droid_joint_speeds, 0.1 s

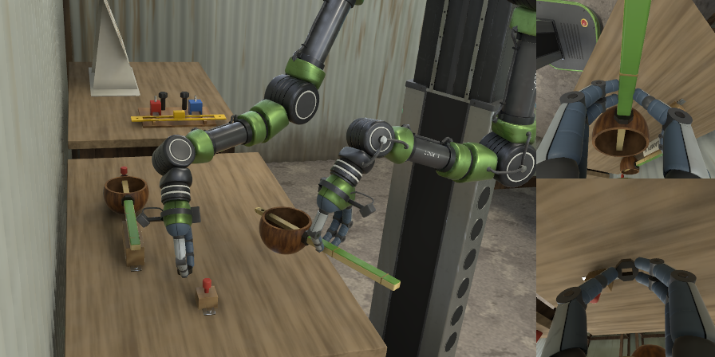R joints 4 22 62 42 -66 120, 630 -173 51, -6 13 -99, -67 -74 -6, 23, tips 0 -19 144, 12 21 146, -12 21 146. L joints -28 -8 116 -15 -69 -150, 442 48 141, 2 -10 -99, 100 0 2, 15, tips 0 17 144, 12 -15 145, -12 -15 146. Torso joints 729. Base. Camera 1388 734 798, -68 -61 -41, -69 72 7

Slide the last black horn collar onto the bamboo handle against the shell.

[0.36, -0.11, 0.11, 0.59, -0.33, 0.42, 0.94, 0.000, 0.000, 0.000, 0.000, 0.000, 0.000, 0.000, 0.000, 0.000, 0.00, 0.00, 0.00, 0.00, 0.00, 0.00, 0.99, 0.000, 0.000, 0.000, 0.000, 0.000, 0.000, 0.000, 0.000, 0.000, 0.000, 0.000, 0.000, 0.00]
